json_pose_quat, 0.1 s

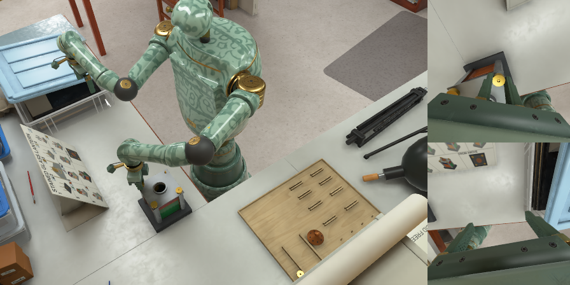R 408 -399 1121, 0 0 -100, 0 -100 0, 110. L 484 88 958, 0 0 -100, -65 -76 0, 25. Base. Camera 755 878 2142, -41 -49 -77, -75 66 -2
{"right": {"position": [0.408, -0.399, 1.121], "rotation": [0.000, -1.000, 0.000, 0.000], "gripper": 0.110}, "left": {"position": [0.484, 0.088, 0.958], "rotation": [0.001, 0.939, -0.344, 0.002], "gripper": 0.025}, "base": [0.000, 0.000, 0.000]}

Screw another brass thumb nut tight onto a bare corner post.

{"right": {"position": [0.408, -0.398, 1.122]}, "left": {"position": [0.483, 0.090, 0.958], "rotation": [-0.002, 0.835, -0.550, -0.001], "gripper": 0.000}}
